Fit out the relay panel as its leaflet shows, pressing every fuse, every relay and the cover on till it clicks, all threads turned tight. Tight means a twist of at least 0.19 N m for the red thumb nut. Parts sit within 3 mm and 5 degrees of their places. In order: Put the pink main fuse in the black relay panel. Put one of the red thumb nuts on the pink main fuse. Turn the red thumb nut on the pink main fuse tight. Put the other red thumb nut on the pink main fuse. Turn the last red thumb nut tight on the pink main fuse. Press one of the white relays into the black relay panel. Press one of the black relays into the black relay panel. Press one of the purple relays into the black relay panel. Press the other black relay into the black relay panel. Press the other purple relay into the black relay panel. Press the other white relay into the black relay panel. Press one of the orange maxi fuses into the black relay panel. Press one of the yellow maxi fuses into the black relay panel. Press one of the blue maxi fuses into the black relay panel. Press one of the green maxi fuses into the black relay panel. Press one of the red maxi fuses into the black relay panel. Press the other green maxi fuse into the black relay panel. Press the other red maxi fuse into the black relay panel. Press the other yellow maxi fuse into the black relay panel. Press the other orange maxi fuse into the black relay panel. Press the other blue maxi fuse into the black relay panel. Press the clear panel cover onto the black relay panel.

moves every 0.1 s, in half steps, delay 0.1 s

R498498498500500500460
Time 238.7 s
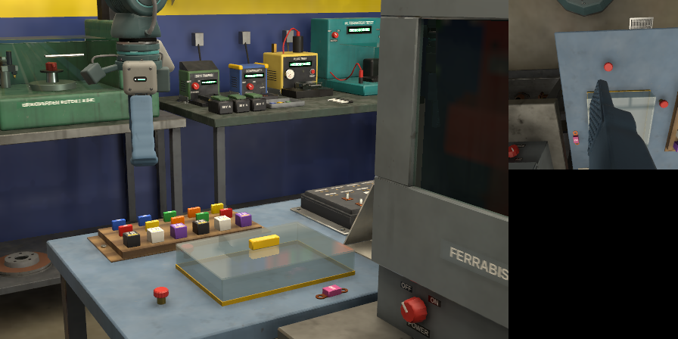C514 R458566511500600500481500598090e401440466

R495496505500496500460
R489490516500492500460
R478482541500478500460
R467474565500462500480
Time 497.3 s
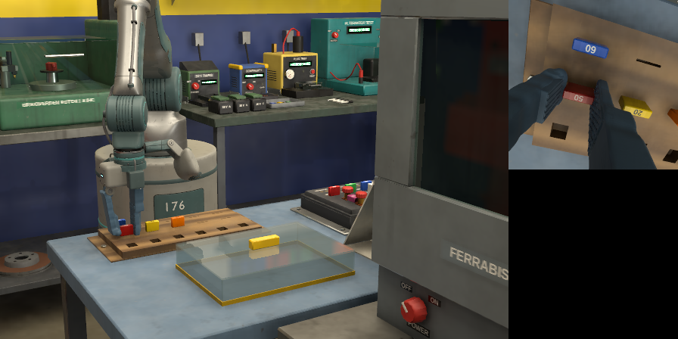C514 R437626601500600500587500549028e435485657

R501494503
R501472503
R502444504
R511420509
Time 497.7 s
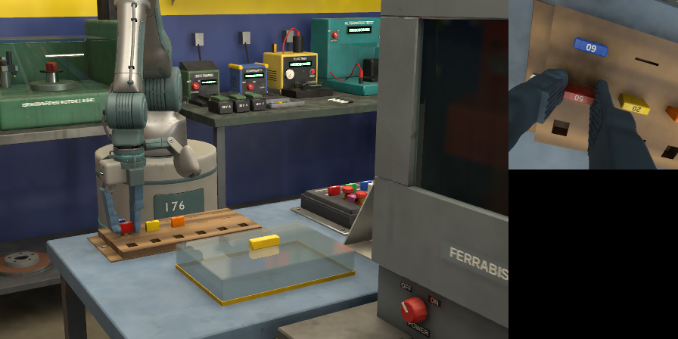C514 R437621601500600500587500549028e435482661

R527410518
R559416534
R588432548
R610456558
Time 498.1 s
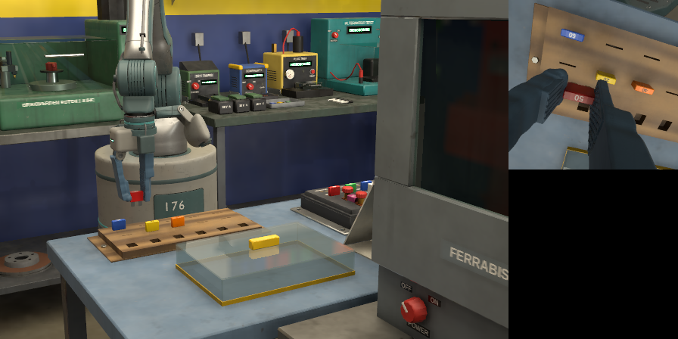C514 R448605607499600499587501548028e440474674

R617478565
R621492567
R621498567
R621498567
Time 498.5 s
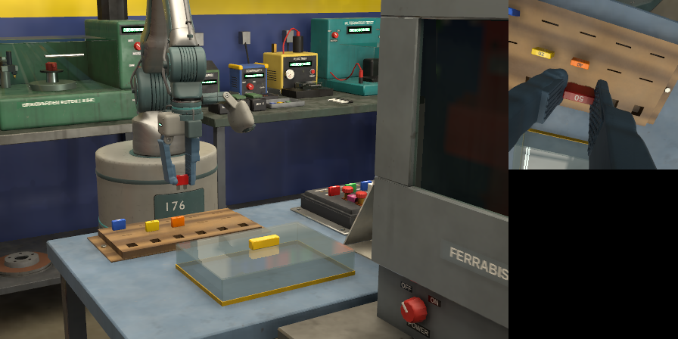C514 R471602619499600500587501548028e449471683

R621498567
R623498568
R623500568
R621500567
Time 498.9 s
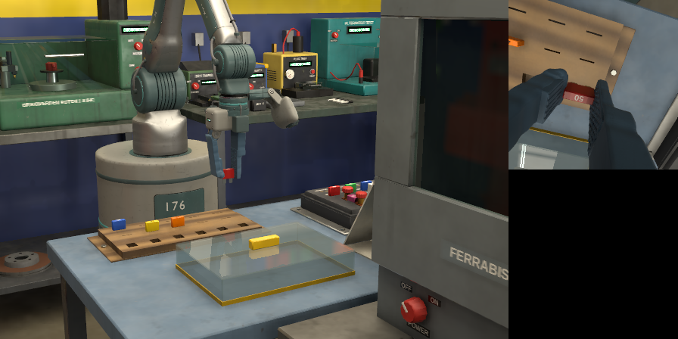C514 R496602632499600499587501548028e458471688

R621500567
R621500567
R621500567
R620500564
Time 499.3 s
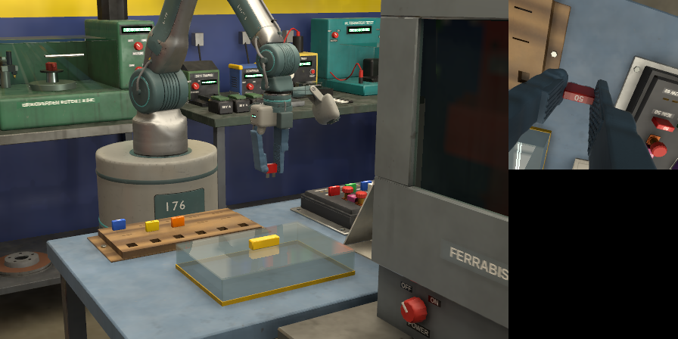C514 R520602646499600500587501549028e469473692

R620500564501500498500
R622500565
R621498567
R619500566
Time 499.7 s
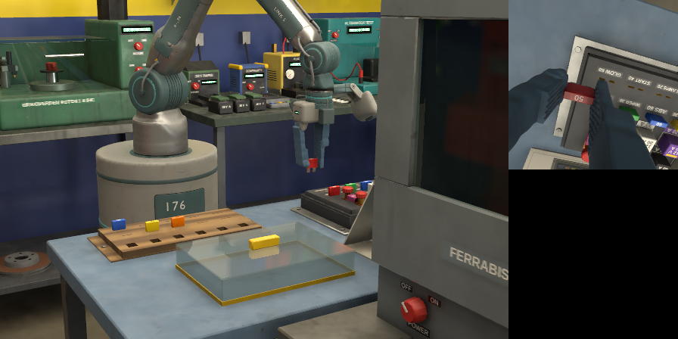C514 R545602659499600500587501548028e482477695

R618502563
R618508563
R615516561
R595530552
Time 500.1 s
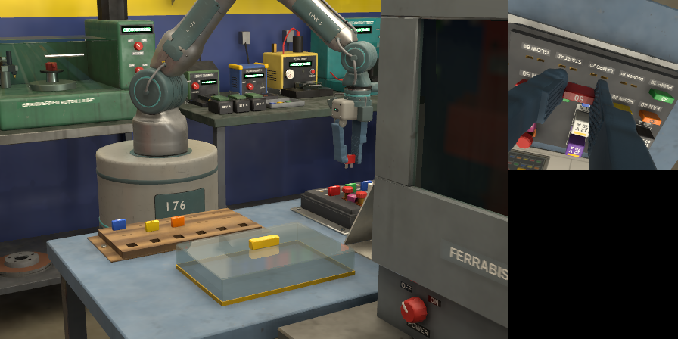C514 R569604672499600500587501548028e496486699

R570540540
R538540522
R517532510
hold
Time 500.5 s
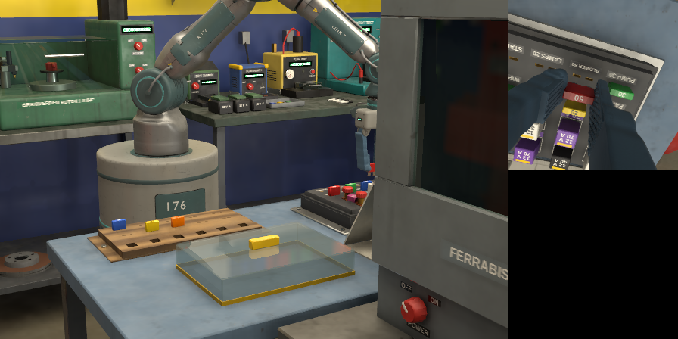C514 R579611677499600500587501549028e504493700

R498504499
hold
hold
hold
R497498501
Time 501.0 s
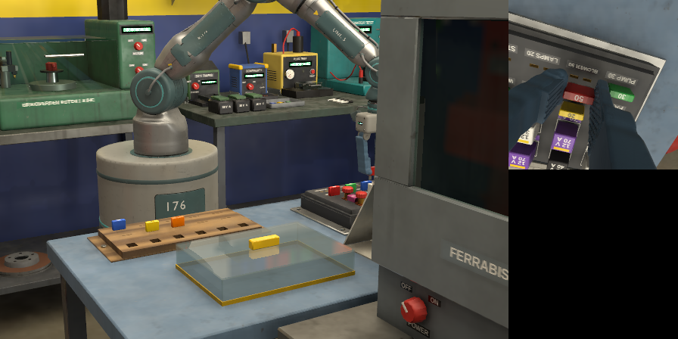C514 R579612677500600500587500549028e505493700

hold
R495498501
R493498501
hold
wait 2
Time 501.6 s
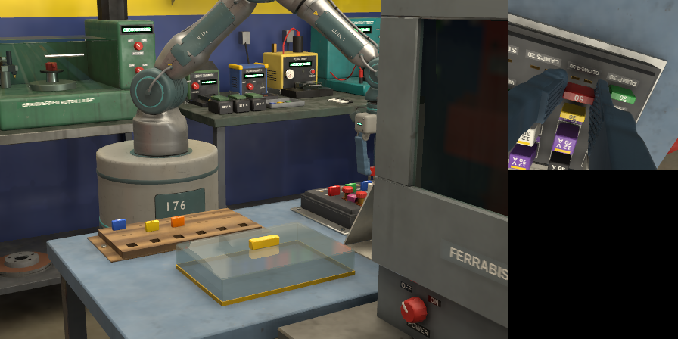C514 R578612677500600500587500549028e504493700

hold
R496500502
R495504504
R495508504
R496508502
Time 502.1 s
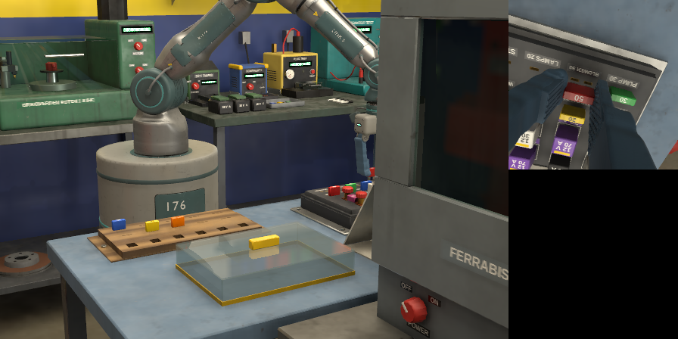C514 R578613677500600500587500548028e505493700

R497508501
R497508501
R497510501
R497510501
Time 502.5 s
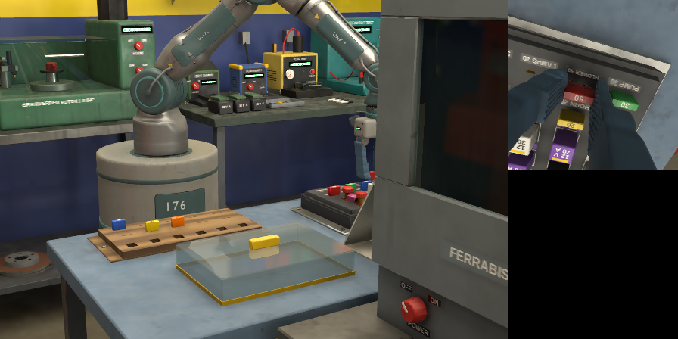C514 R578616677500600500587500549028e506494699

R497512501
R497514501
R497516501
R497518501
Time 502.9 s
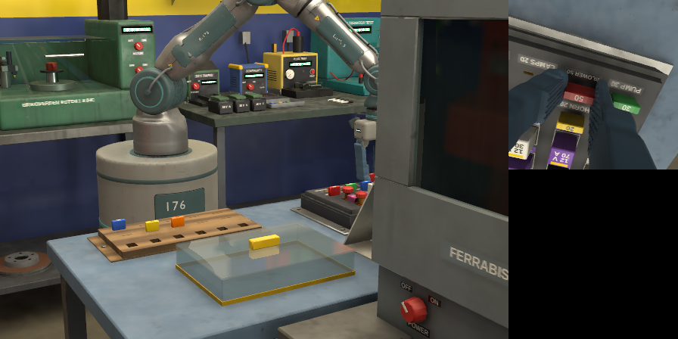C514 R578617677500600500587500548028e506495699

R497522501
R497518501
hold
hold
R497508501
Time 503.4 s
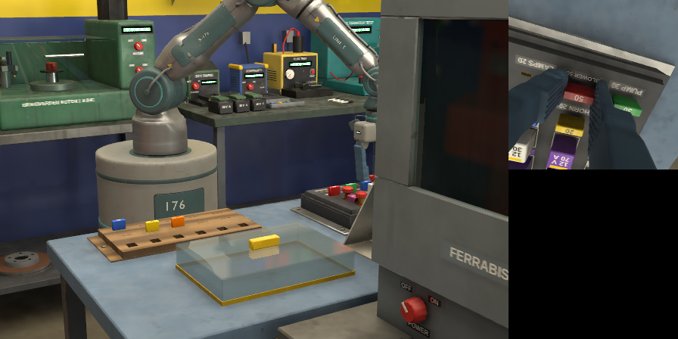C514 R578618677500600500587500548028e507495699

R497500501500500500510
R497498501500500500508
hold
hold
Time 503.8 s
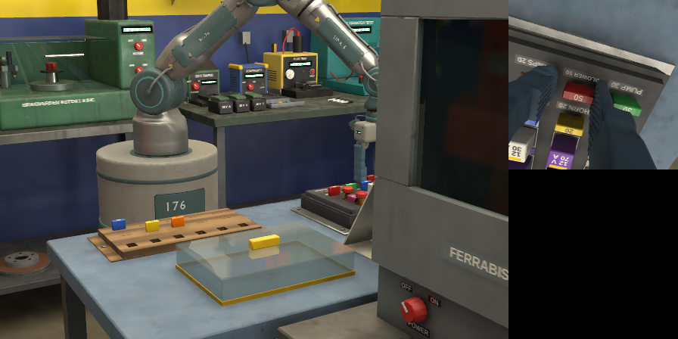C514 R578618677500600500587500548037e506495699

R496496502
R496490502
R498480503
R499456502
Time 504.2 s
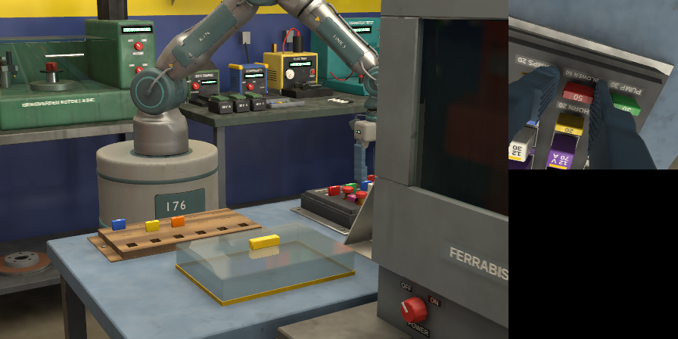C514 R578616678500600500587500548036e506494700

R492434498
R463434481
R425452462
R394474444
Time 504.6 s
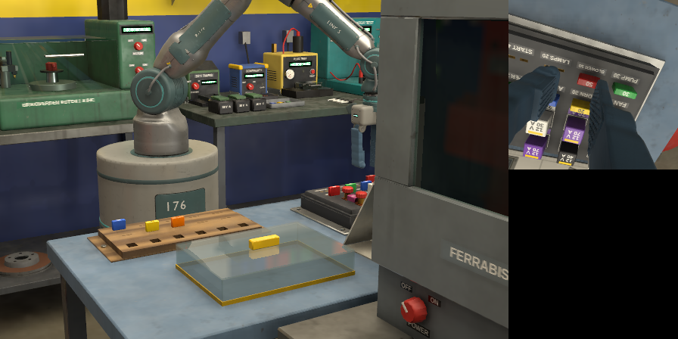C514 R572605674500600500587500549036e497487700

R382486437
R375494433
R375498433
R373500432
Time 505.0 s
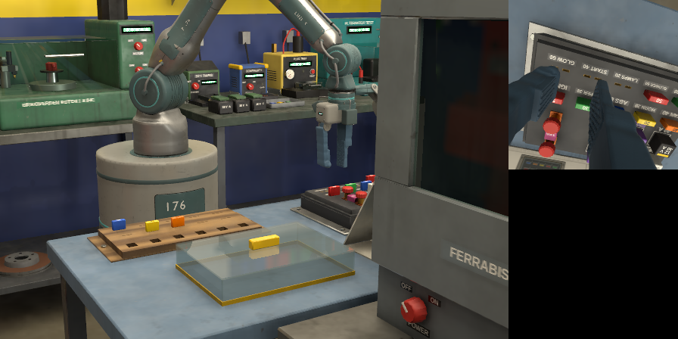C514 R547604661501600500587499549036e483478695

R372500434
R372498434
R373498432
R376500431
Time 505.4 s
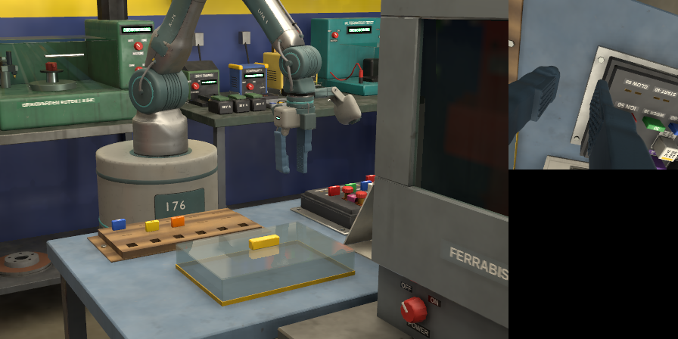C514 R522604647501600500587499549036e470473691

R373500432
R373500432
R373500432
R373500432
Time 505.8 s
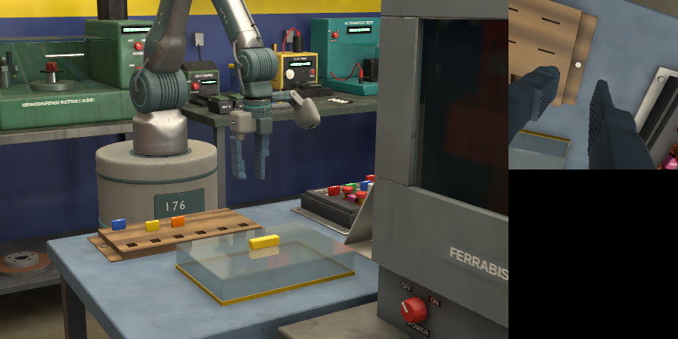C514 R497605634501600500587499549036e459471687

R373500432
R373500432
R376502431
R377512432
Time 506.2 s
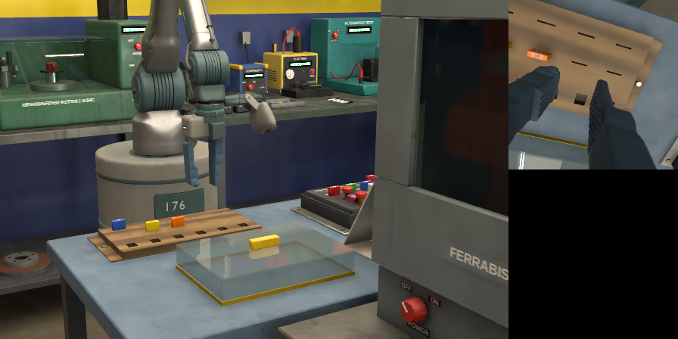C514 R472605620501600500587499549036e449471681

R383522435
R402540449
R429552462499500502500
R461550480
